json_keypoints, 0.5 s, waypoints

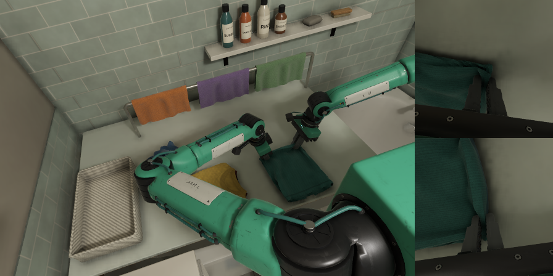R 535 -56 25, 1 30 -95, 100 0 1, 9. L 529 80 27, -1 -31 -95, 100 -1 -1, 9. Base. Camera 4 381 820, 66 -10 -74, -29 -95 -13
{"right": {"points": [533.7, -92.1, 139.0, 520.7, -55.9, 24.4, 549.6, -55.9, 24.8]}, "left": {"points": [531.0, 117.3, 141.0, 543.7, 80.3, 26.6, 514.8, 80.6, 27.0]}, "base": [0.0, 0.0, 0.000]}

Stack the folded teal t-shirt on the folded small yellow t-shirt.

{"right": {"points": [530.9, -92.8, 137.9, 518.1, -56.2, 23.5, 546.1, -56.2, 23.8]}, "left": {"points": [529.0, 116.9, 140.9, 539.2, 79.9, 26.5, 515.1, 80.1, 26.9]}, "base": [-0.1, 0.0, 0.000]}
